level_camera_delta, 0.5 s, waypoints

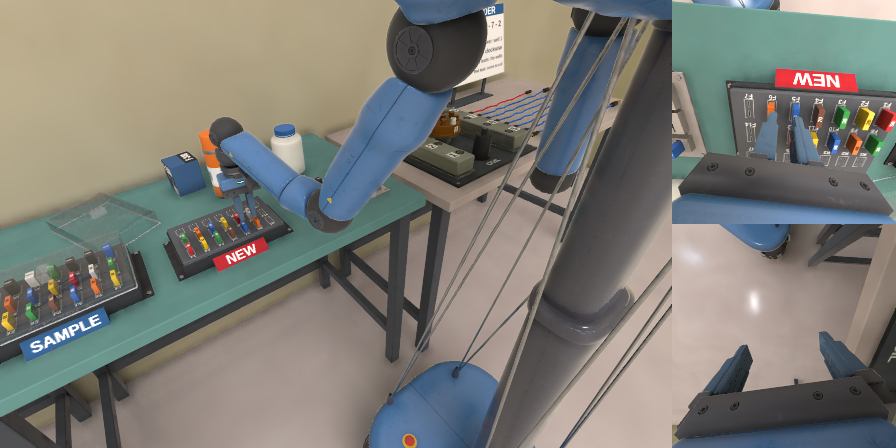R 674 567 1002, 0 100 0, -74 0 67, 94. L -273 519 768, -1 100 0, -89 0 -46, 21. Base. Camera 614, -4 60 80, 100 6 0

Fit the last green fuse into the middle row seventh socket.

R500500500 L592498563501589503500 B500500500
